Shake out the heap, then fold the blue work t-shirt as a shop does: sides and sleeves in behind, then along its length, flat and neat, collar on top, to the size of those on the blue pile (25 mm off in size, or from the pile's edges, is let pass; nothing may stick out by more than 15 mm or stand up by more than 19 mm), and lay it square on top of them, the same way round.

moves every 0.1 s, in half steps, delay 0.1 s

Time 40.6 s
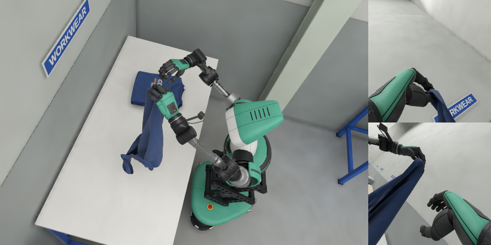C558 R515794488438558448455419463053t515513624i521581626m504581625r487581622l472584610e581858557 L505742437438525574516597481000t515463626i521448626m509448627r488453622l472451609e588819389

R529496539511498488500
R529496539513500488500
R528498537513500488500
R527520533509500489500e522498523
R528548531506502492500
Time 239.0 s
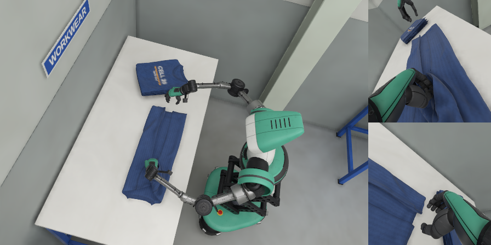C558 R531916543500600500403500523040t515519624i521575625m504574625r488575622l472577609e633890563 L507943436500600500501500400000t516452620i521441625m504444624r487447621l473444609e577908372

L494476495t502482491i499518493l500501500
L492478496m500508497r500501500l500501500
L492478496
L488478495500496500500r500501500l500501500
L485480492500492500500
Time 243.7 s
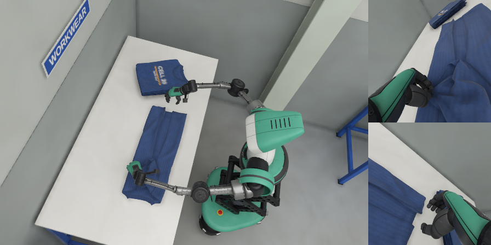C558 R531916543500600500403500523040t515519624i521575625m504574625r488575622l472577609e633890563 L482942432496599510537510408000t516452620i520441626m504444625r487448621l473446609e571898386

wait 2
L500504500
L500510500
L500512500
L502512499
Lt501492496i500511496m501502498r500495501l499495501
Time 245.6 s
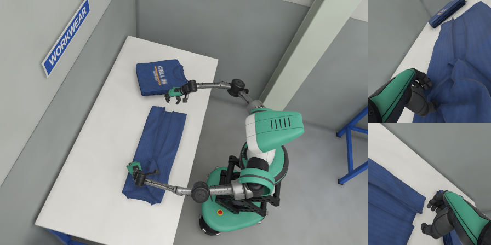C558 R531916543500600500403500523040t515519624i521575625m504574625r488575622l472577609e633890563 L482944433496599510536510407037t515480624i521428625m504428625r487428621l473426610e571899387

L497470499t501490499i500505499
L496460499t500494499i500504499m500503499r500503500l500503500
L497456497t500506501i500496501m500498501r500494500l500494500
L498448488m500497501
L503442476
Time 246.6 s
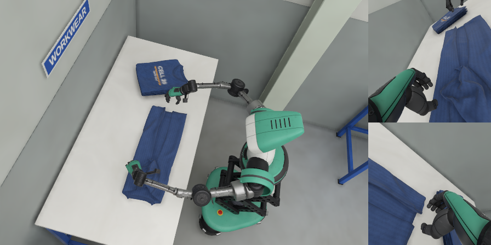C558 R531916543500600500403500523040t515519624i521575625m504574625r488575622l472577609e633890563 L482922423496600509536509407035t515478624i521429626m504428625r487427621l472426610e571892380

L509468447495500497500
L509466449495500497500
L510468451495500497500
L507478469
hold
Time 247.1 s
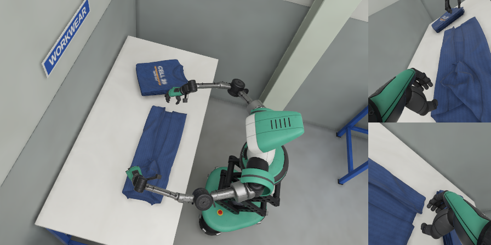C558 R531916543500600500403500523040t515519624i521575625m504574625r488575622l472577609e633890563 L484914411498600505537505407035t515478624i521429626m504428625r487427621l472426610e571888374

L502500499
hold
hold
L510504520498488501500r500501500l500501500
L521508542497474499500
L530514556497468499500
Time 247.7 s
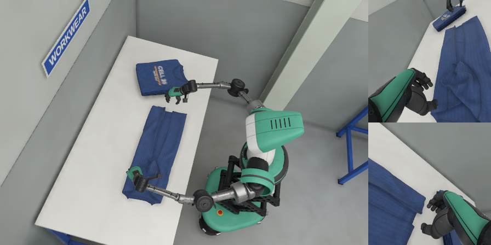C558 R531916543500600500403500523040t515519624i521575625m504574625r488575622l472577609e633890563 L486914412498600504541504409035t515478624i521429626m504428625r487428621l472426610e572889372

L530512558499466498500
L530514558499468498500e515524474
L530514558499468498500
L530514556497466499500
L528512556497466499500
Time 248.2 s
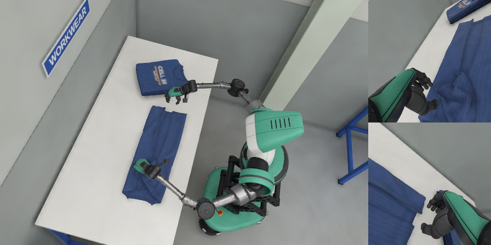C558 R531916543500600500403500523040t515519624i521575625m504574625r488575622l472577609e633890563 L493918426499600502565502424035t515478624i521429626m504428625r487428621l472426610e576897364

L527516554499468498500
L527518554499468498500
L527524552499468498500
L526528551500470500500
L523534547500472500500
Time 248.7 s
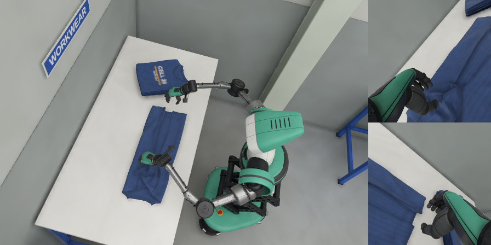C558 R531916543500600500403500523040t515519624i521575625m504574625r488575622l472577609e633890563 L500923439500600500584500446035t515478624i521429626m504428625r487428621l472426610e576900366

L523534547500472500500
L522536545500472500500
L522536545500474500500
L515534529500484500500e499510517
L508532512e501506504
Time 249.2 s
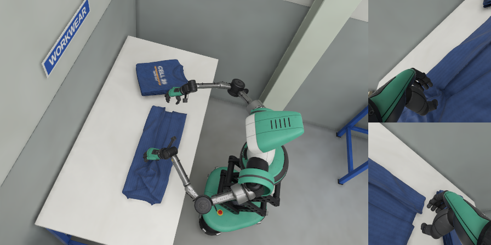C558 R531916543500600500403500523040t515519624i521575625m504574625r488575622l472577609e633890563 L505932451500600500594500467035t515478624i521429626m504428625r487428621l472426610e576905372

L503530501500498500500
L502532499
L501530502
L501530502
L501518502
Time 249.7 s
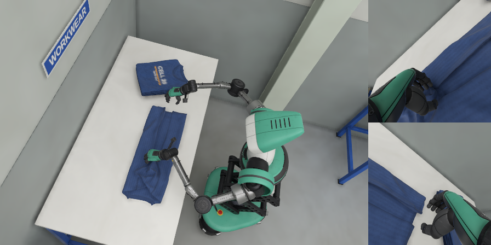C558 R531916543500600500403500523040t515519624i521575625m504574625r488575622l472577609e633890563 L506940452500600500595500469035t515478624i521429626m504428625r487428621l472426610e577908373

hold
hold
L499502498t500497500i500504500m500503500r500503500l500502500
Lt500495500i500506500m500505500r500505500l500504500
L497502499i500506500m500505500r500505500l500504500
Lt500496500i500506500m500505500r500505500l500505500
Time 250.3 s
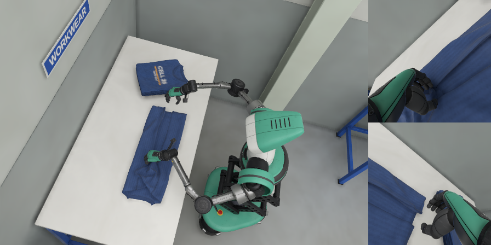C558 R531916543500600500403500523040t515519624i521575625m504574625r488575622l472577609e633890563 L506942451500600500595500469029t515476624i521432626m504431625r487431621l472428610e577909373

Lt500496500i500506500m500505500r500505500l500505500
Lt499496500i500507500m500505500r500505500l500506500
Lt499496500i500507500m500505500r500505500l500506500
Lt500496500i500507499m500505500r500505500l500506500
L500500508t500496500i500507499m500505500r500505500l500506500
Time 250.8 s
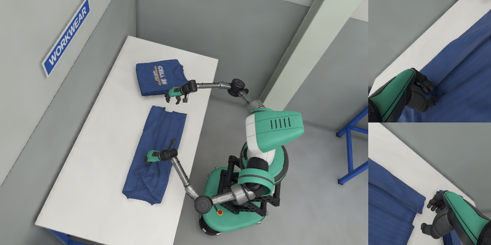C558 R531916543500600500403500523040t515519624i521575625m504574625r488575622l472577609e633890563 L506942452500600500595500469015t515470624i521442626m504439625r487439622l472437610e577909373

L502498518t500496500i500506500m500505500r500505500l500506500
L501498525t500496500i500505500m500505500r500505500l500506500
L499498523t500495500i500506499m500506500r500505500l500506500
L499502523t500495500m500506500r500505500l501506499
L499504523t500495500m500506500r500505500l501505499
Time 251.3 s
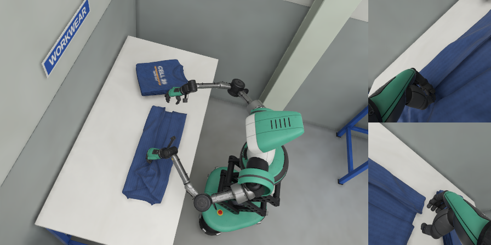C558 R531916543500600500403500523040t515519624i521575625m504574625r488575622l472577609e633890563 L506942456500600500595500468000t515464624i521451625m504447626r487447622l472446610e576909376

L499506523t500494500m500505500r500505500
L498506521t500493499
L498502515t500492499
Lt500492499i500503499m500501499
Lt501486495i499507497m501504497
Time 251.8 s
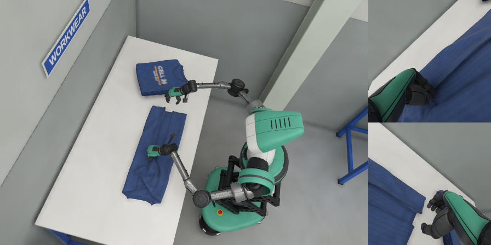C558 R531916543500600500403500523040t515519624i521575625m504574625r488575622l472577609e633890563 L505944461500600499595500468000t515460625i521450626m504452626r487453622l473451609e575909381

Lt503475489i498514494m501507496
Lt504467482i498519491m501510494
Lt505469483
Lt505470484
hold
Li499520491
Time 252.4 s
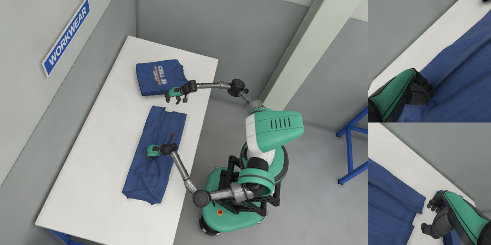C558 R531916543500600500403500523040t515519624i521575625m504574625r488575622l472577609e633890563 L505943461500600500595500469000t515455624i521449626m505452626r487453622l473451609e575909381

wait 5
Lt504473486i498519492m500509495r500499500
Lt503487493i499508496m499499498r499492501l498493501
Lt501508500i500491500m499485500r499485501l498484501
Lt500520501i500483500m499483500r500482500l500478500
Lt500520502i500483500m500483501r500482500
Lt500515501i500488500m500489500r501490499
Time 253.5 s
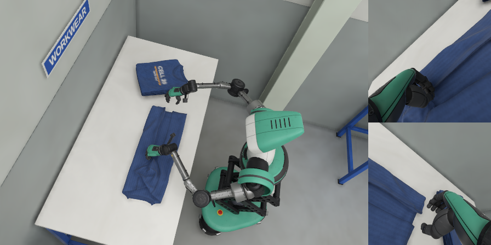C558 R531916543500600500403500523040t515519624i521575625m504574625r488575622l472577609e633890563 L505943461500600500595500469006t515462624i521442626m504441625r487440622l471436610e575909381

Ll501497500
hold
hold
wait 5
L500494500
L501480502
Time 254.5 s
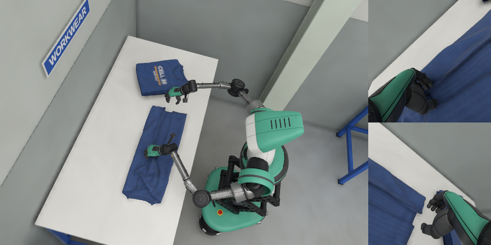C558 R531916543500600500403500523040t515519624i521575625m504574625r488575622l472577609e633890563 L505943461500600500595500469032t515476625i521430626m504430625r488430621l473427609e575909381

L502464506
L504458505
L508458506500498500500
L518458505500488500500
L528460504500480500500
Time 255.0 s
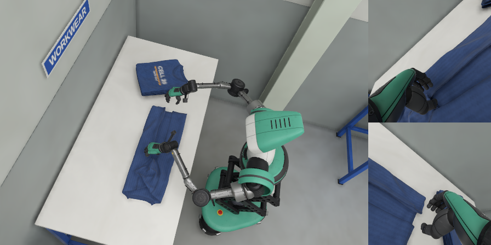C558 R531916543500600500403500523040t515519624i521575625m504574625r488575622l472577609e633890563 L506936462500600500595500469032t515476625i521430626m504430625r488430621l473427609e574906382

L537462503500476500500e494486502
L539462503500476500500
L536460501500474500500
L532466503499478498500
L520478502499486498500
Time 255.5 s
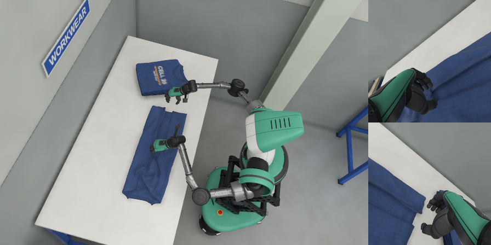C558 R531916543500600500403500523040t515519624i521575625m504574625r488575622l472577609e633890563 L514926463499600500599501488032t515476625i521430626m504430625r488430621l473427609e573904383

hold
hold
hold
L490508482500506500500
L479516467500510500500t500502500i500498500m500498500r500498500l500498500
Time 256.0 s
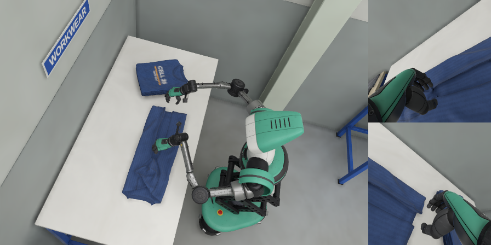C558 R531916543500600500403500523040t515519624i521575625m504574625r488575622l472577609e633890563 L517924463500600500600500494032t515476625i521430626m504430625r488430621l473427609e573903385

L471522453500512500500
L471522454500514500500r500498500
L471522454500514500500
L472520456500512500500
L474522458500512500500
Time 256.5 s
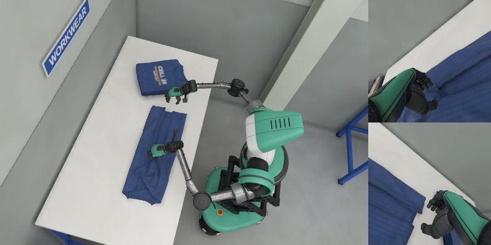C558 R531916543500600500403500523040t515519624i521575625m504574625r488575622l472577609e633890563 L510929453500600500599500484035t515478625i521428626m504428625r487427621l473425609e575905376

L476522462501512502500
L482522468
L486524475500502500500
L490524482
L493524485
